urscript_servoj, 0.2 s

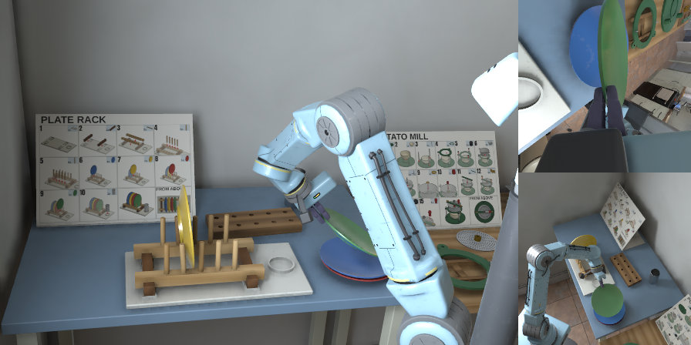R joints -11 27 -33 110 -49 77 14, 422 -208 995, -43 -50 -75, -49 -56 67, 4. Torso joints 467. Camera -153 886 1638, 52 -75 -40, -80 -60 6
servoj([-0.1896, 0.4694, -0.5730, 1.9173, -0.8560, 1.3476, 0.2416])
rq_move(242)
set_torso([0.467])

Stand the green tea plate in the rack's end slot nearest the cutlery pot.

servoj([-0.1696, 0.4252, -0.5643, 1.9087, -0.8261, 1.3519, 0.1978])
rq_move(255)
